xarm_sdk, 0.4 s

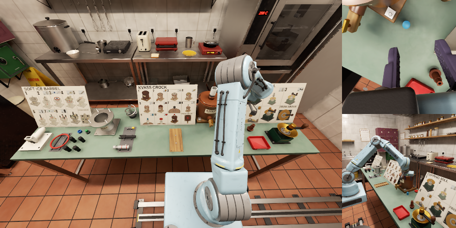R 546 -222 189, 26 24 -93, 70 -72 1, 45. Base. Head 0 49. Camera 18 185 722, 66 0 -75, 0 -100 0
arm.set_servo_cartesian([546.1, -221.6, 189.1, 179.2, -20.9, 44.6])
arm.set_gripper_position(531)
base.move(0.0, 0.0, 0.0)
head.move(0.1, 48.8)

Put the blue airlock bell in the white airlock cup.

arm.set_servo_cartesian([544.8, -221.9, 94.3, 179.3, -16.2, 57.9])
base.move(0.0, -0.1, 0.0)
